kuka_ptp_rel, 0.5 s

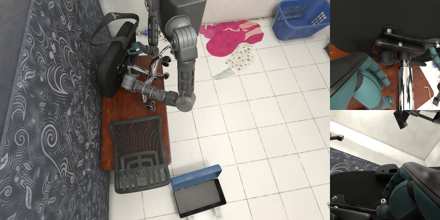R joints -8 28 -70 78 -135 -99 133, 279 -100 684, 99 11 8, -8 4 100, 11, tips 15 28 124, 15 66 126, 6 43 73, -10 40 66. L joints 2 41 -35 115 64 -73 33, 288 93 667, -69 -38 -62, -73 42 55, 22, tips 15 -29 124, 21 -66 126, 4 -66 125, -12 -66 122. Torso joints 243. Base. Camera 322 795 1839, -12 -32 -94, -95 32 1

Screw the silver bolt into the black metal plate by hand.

R: PTP_REL {A1 -6.09, A2 9.32, A3 1.66, A4 18.03, A5 6.77, A6 19.77, A7 -19.66}
R: GRIP(10.9)
R: SET_middle({middle_x -0.3, middle_y 0.8, middle_z 0.9})
L: PTP_REL {A1 0.02, A2 -0.16, A3 -0.12, A4 -0.01, A5 -0.14, A6 0.02, A7 0.09}
